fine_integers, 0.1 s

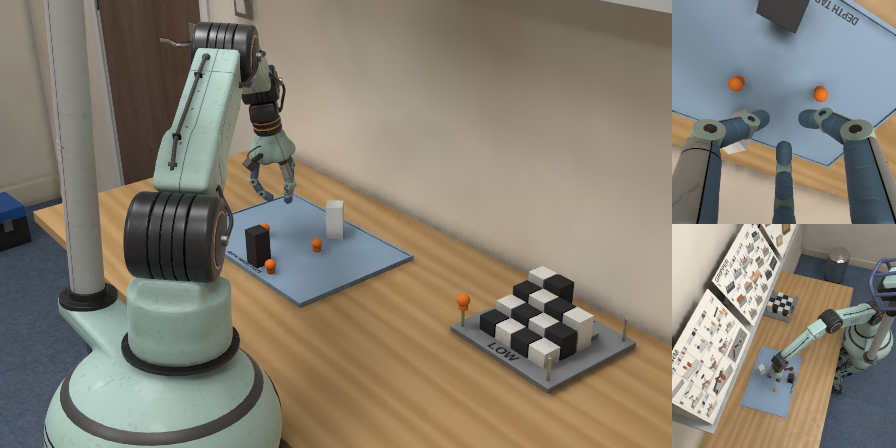R 470 479 125, 14 -2 -99, 8 100 -1, 35, tips 0 -26 147, 22 13 146, -22 13 146. Base. Camera -470 -981 897, 53 72 -44, 80 -61 -3
47004,47947,12461,1178,29965,-167,3500,0,-2551,14670,2222,1285,14620,-2190,1268,14641,0,0,0

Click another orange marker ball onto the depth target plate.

45635,51847,11762,1167,29902,-84,3551,0,-2627,14596,2331,1338,14628,-2178,1319,14649,-2,5,0
